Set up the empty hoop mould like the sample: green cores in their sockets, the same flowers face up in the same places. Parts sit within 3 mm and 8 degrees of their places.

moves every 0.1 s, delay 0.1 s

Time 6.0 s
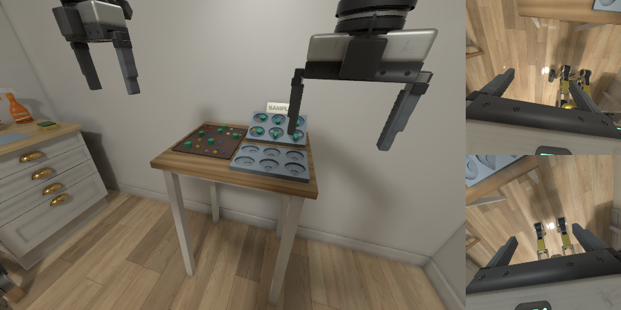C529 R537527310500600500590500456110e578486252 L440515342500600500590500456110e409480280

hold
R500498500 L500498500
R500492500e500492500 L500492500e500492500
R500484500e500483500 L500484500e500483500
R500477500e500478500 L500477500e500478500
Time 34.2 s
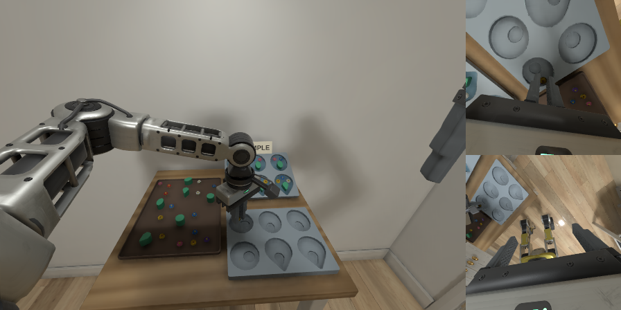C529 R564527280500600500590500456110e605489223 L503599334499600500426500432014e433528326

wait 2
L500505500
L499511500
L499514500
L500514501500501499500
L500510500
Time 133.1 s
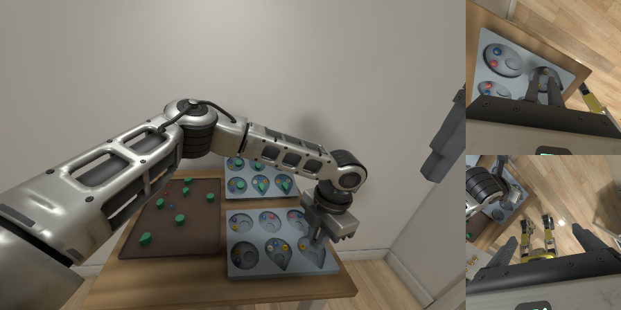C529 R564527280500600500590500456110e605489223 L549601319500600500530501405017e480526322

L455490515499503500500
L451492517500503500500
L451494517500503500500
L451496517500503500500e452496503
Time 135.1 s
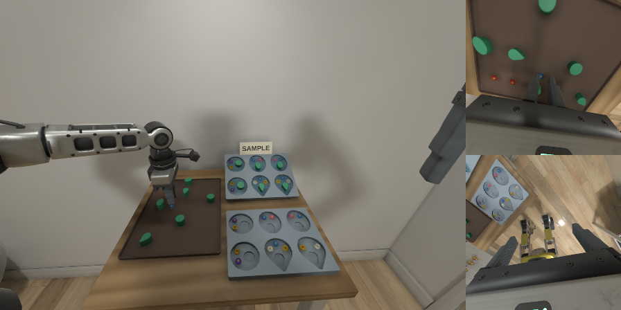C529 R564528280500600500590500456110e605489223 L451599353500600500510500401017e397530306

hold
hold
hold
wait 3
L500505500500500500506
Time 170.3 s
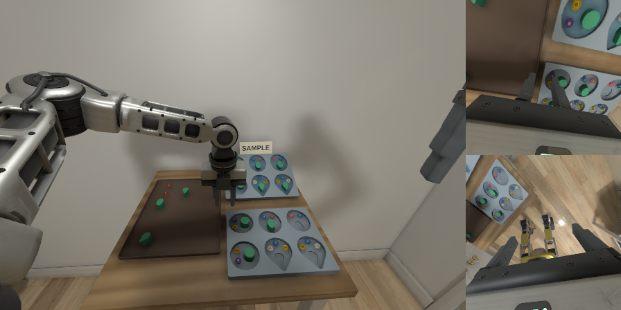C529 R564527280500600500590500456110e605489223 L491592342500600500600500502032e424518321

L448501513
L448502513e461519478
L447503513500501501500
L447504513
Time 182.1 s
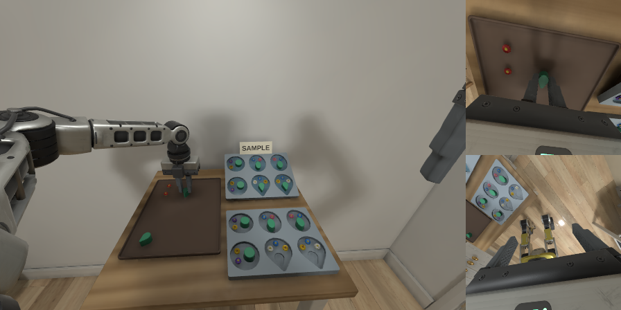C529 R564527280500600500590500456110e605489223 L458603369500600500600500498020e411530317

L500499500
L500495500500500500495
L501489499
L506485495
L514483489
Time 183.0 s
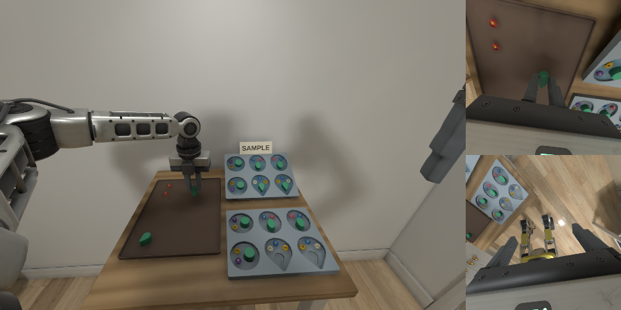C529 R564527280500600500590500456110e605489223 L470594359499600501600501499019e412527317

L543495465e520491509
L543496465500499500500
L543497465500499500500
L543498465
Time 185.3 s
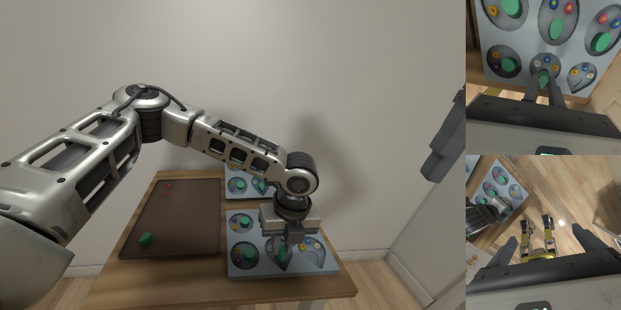C529 R564527280500600500590500456110e605489223 L527600312500600500600500506019e460522327

L500510500
L500506500
L500503500
hold
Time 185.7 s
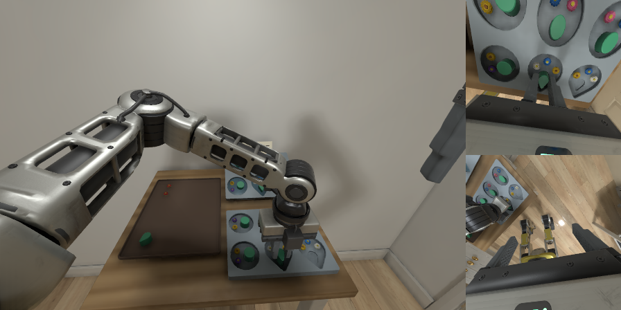C529 R564527280500600500590500456110e605489223 L527603312500600500600500506020e461524327

hold
hold
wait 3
L500501500500499501512
hold
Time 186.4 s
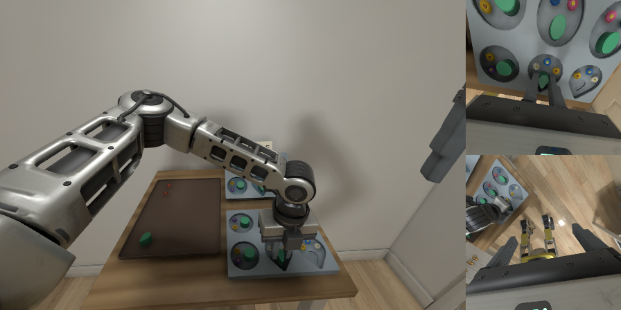C529 R564527280500600500590500456110e605489223 L527604312500600500600500506019e461524327

L500501500500500500500
hold
L500498500
L500492500
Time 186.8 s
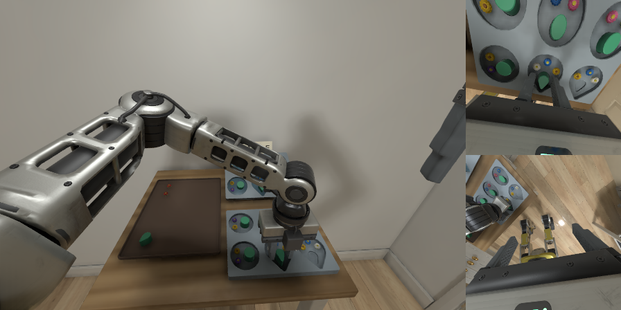C529 R564527280500600500590500456110e605489223 L527604312500600500600500507031e461525327

L498485500500501500500
L492482501500503500500
L484483503500505500500
L470485504500508500500e469488499
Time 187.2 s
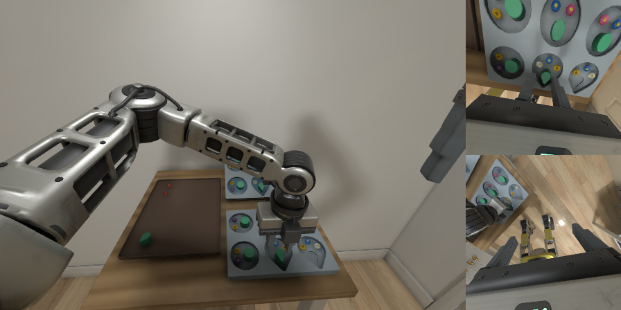C529 R564527280500600500590500456110e605489223 L525598312500600500600500504031e458522327

L457487506500510500500
L450491506500511500500
L448494507500511501500
L448496507500510501500
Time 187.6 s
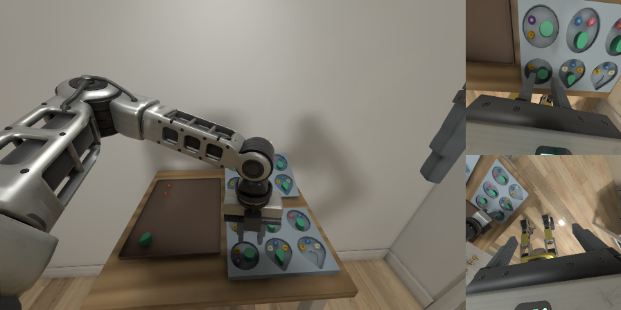C529 R564527280500600500590500456110e605489223 L506593315501600500599499489031e440519326

L448497507500510501500
L448498507500511500500
L447500507500511501500e445510472
L447501507500511501500
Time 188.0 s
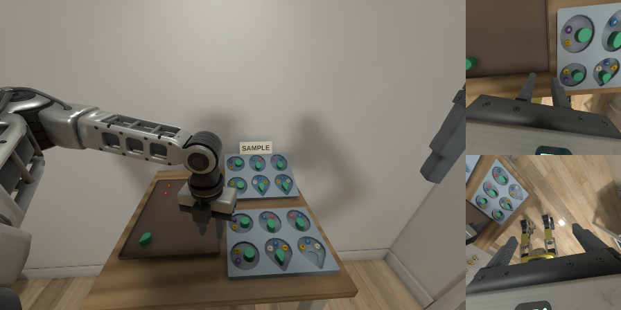C529 R564527280500600500590500456110e605489223 L484592318501600500596499473031e415523319

L448501507500511501500
L447503507500510501500
L448505508500510501500
L450507507500511501500
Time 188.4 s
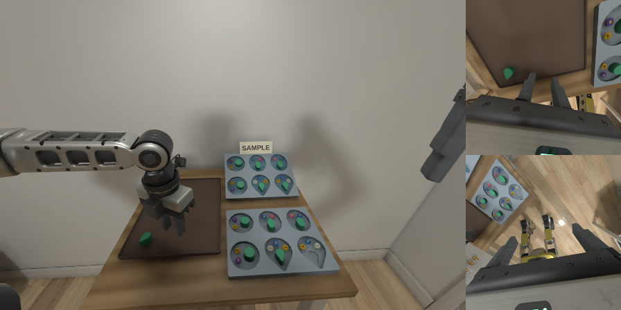C529 R564527280500600500590500456110e605489223 L461592321501600500591500458031e394531302

L454508507500510501500
L466510505500507501500
L479510504500504501500
L490507502500502500500
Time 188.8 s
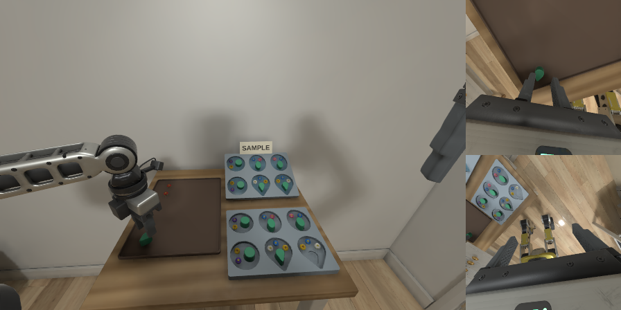C529 R564527280500600500590500456110e605489223 L444596323500600500585500447031e383540286

L497503501500501500500
hold
hold
hold
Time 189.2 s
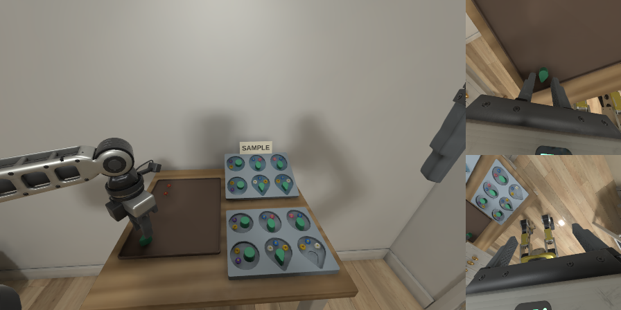C529 R564527280500600500590500456110e605489223 L443597323500600500584500446031e382541284

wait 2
L500505500
L499509500
L499511500
L500511500
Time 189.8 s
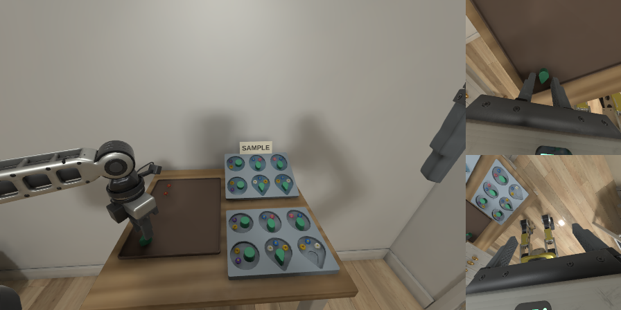C529 R564527280500600500590500456110e605489223 L442599323500600500584500446031e382541284

L501509500
L501505500
L500502500
hold
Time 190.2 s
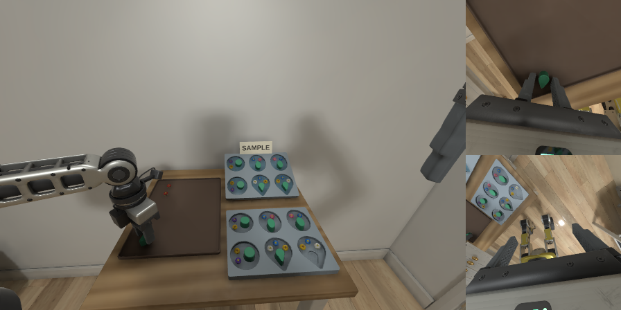C529 R564527280500600500590500456110e605489223 L443603323500600500584500446031e382541284

hold
L500500500500501500484
hold
L500500500500500500500
hold
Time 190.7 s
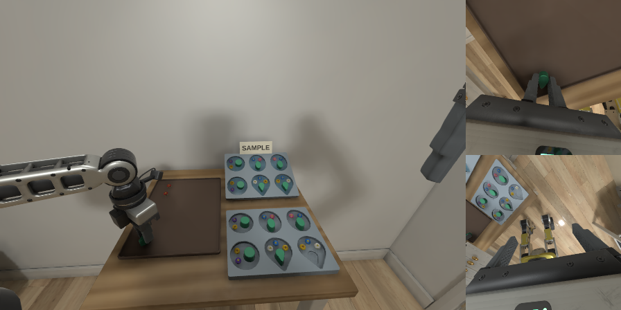C529 R564527280500600500590500456110e605489223 L442603323500600500584500445020e382541284

L500497500
L500492500500500500495
L504487500500498500500
L511485499500497500500
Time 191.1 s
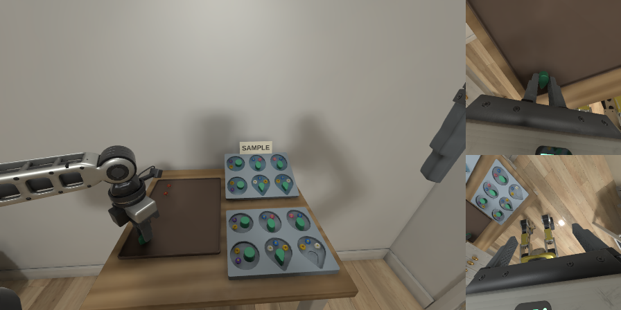C529 R564527280500600500590500456110e605489223 L443601323500600500584500446020e382541284

L523485498500495500500
L536486496500493500500
L546489496500492500500e527476541
L550492495500491500500
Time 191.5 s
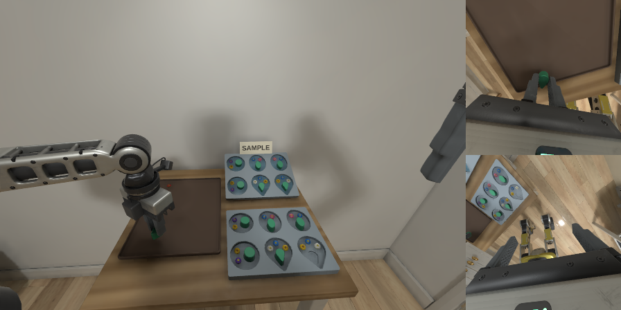C529 R564527280500600500590500456110e605489223 L455595322500600500588500453019e386537293

L551493495500491500500
L552495494499492499500
L552496495500492499500e547478534
L552497496500491499500
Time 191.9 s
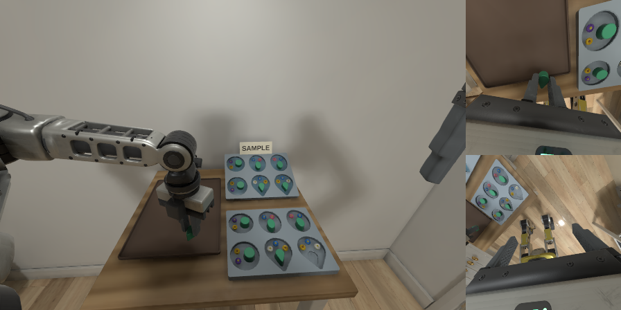C529 R564528280500600500590500456110e605489223 L477592320499600500593501464019e404526311

L552497496500491499500
L552499495500491499500
L552500495500492499500
L551500495500492500500e555491511
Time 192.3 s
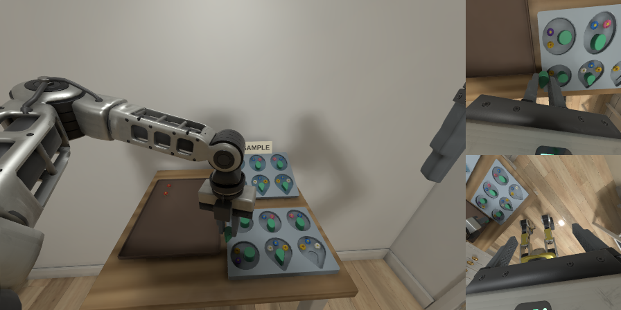C529 R564527280500600500590500456110e605489223 L499591318500600500597500477019e427519323

L551500495500492500500
L552500495500491499500
L552502495500491499500
L551503495500492499500
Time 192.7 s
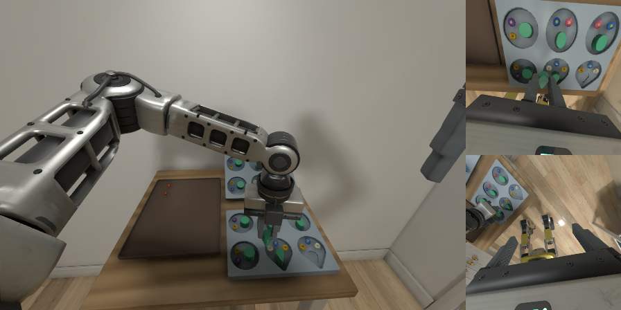C529 R564527280500600500590500456110e605489223 L522591316500600499600500490019e450517326

L549504495500492499500
L547506495501492500500e545506491
L539508497501493500500e539506490
L527510498500495500500e526506492
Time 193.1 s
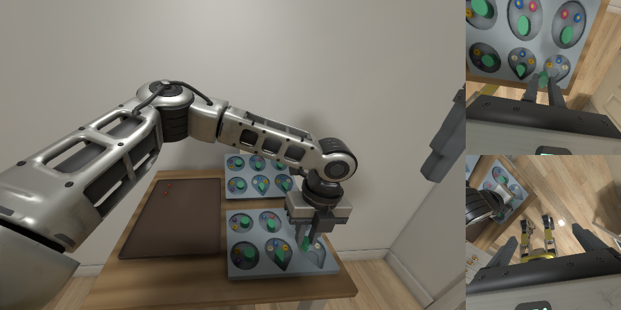C529 R564527280500600500590500456110e605489223 L543594313499600500600501502019e472520324

L514508500500498499500
hold
hold
L500500500
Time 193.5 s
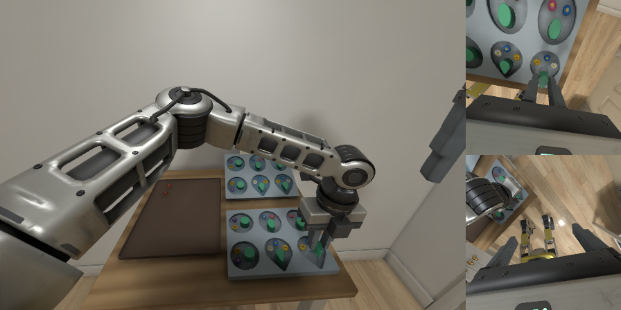C529 R564527280500600500590500456110e605489223 L548596313500600500600500505019e479522322

hold
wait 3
L500506500500499500500
L500511500500498500500
L500514500
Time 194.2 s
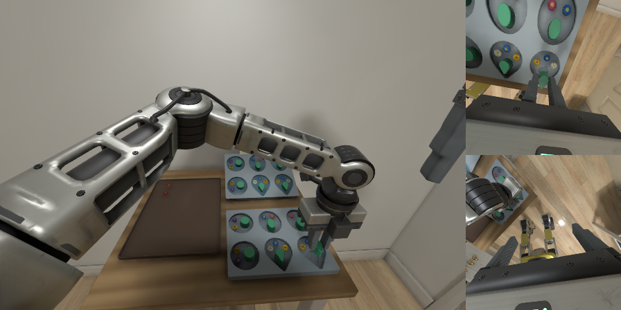C529 R564527280500600500590500456110e605489223 L548597313500600500600500506019e479523322

L500514500
L500511500
L500506500
hold
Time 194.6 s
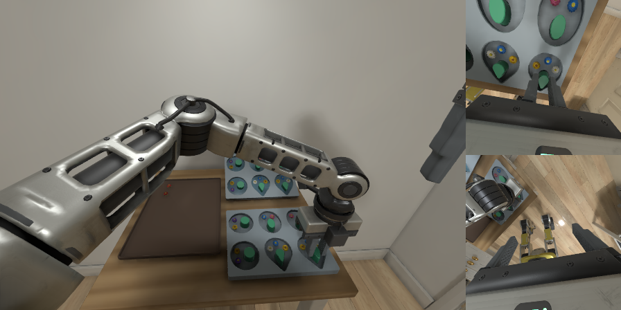C529 R564527280500600500590500456110e605489223 L548603313500600500600500507019e480526322

hold
hold
L500500500500500500512
hold
hold
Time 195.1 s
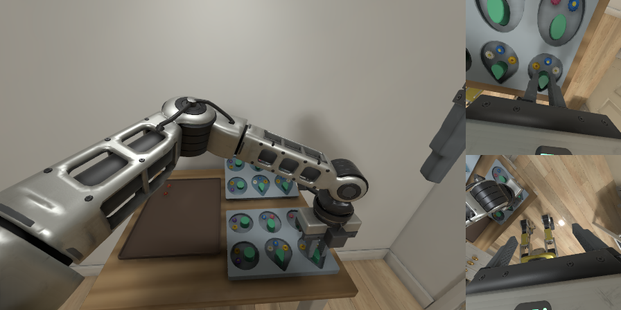C529 R564527280500600500590500456110e605489223 L548603313500600500600500507021e480526322

hold
L500496500
L500489500
L500483502
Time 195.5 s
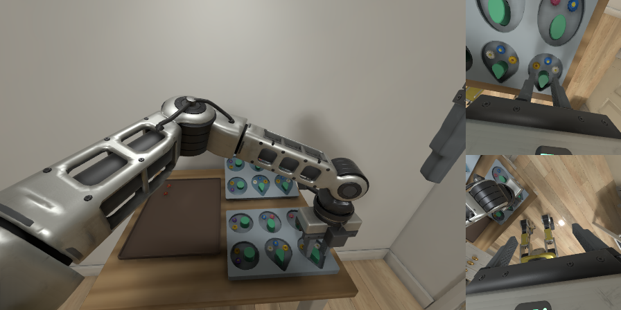C529 R564527280500600500590500456110e605489223 L548602313500600500600500507031e480526322

L501481506
L503477512
L505470518
L505466522e501487497
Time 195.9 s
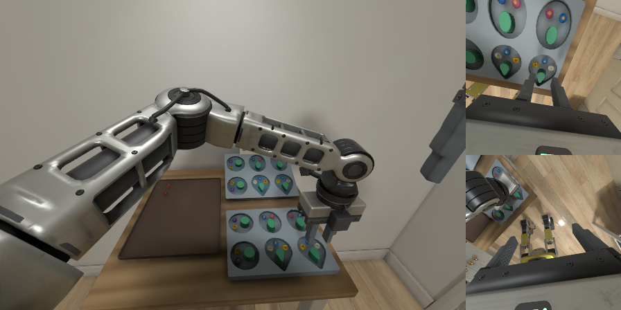C529 R564527280500600500590500456110e605489223 L549593317500600500600500507031e479523322

L506467523e503486495
L506474521
L504483517
L503491511
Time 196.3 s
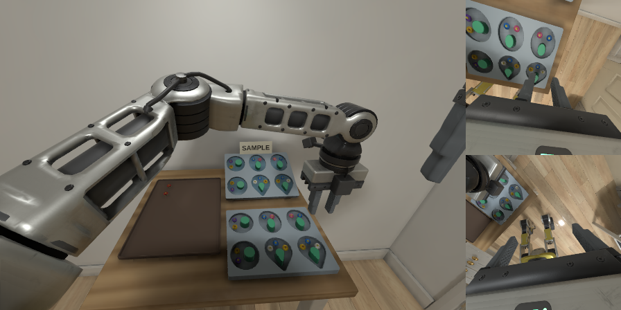C529 R564527280500600500590500456110e605489223 L552580326500600500600500507031e480518320

hold
hold
hold
hold
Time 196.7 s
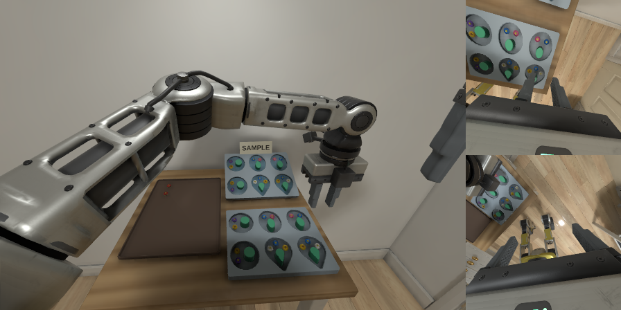C529 R564527280500600500590500456110e605489223 L552579328500600500600500507031e481517320

hold
hold
hold
hold
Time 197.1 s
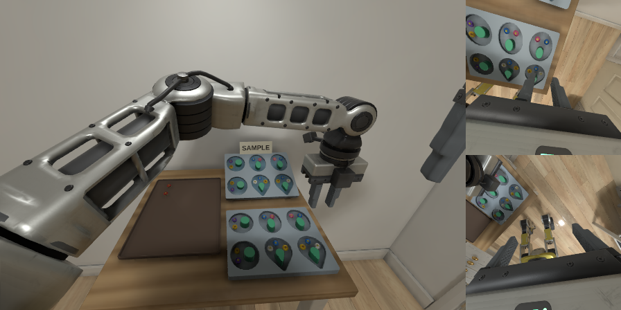C529 R564527280500600500590500456110e605489223 L552579328500600500600500507031e481517320

hold
hold
hold
hold
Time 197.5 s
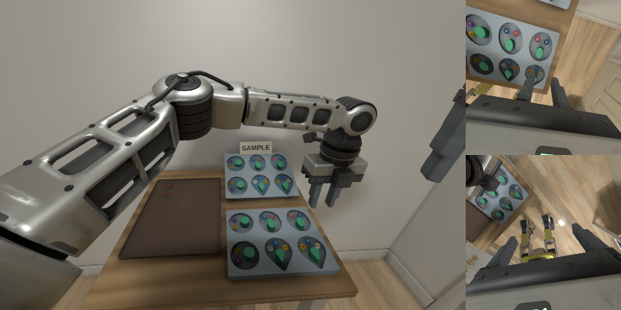C529 R564527280500600500590500456110e605489223 L552579328500600500600500507031e481517320

done
